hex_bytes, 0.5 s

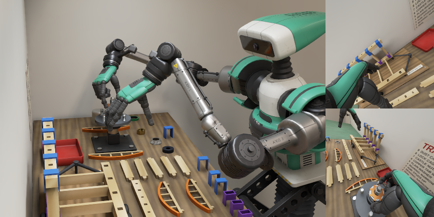R -173 516 1651, 26 94 -22, -59 -2 -81, 40, tips 15 9 124, 15 83 126, 7 44 74, -10 41 66, -21 39 59. L -81 446 1238, 0 100 0, 97 0 25, 96, tips 15 12 123, 21 -106 124, 4 -106 125, -13 -107 122, -28 -104 102. Base. Camera 1541, 1 31 95, 100 -2 0

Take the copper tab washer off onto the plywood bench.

800800800800800800A6180181A7FE8007DA8008008008008017FF800800800800800800800800800800000800800800800800800800800800800800800800800800800800800
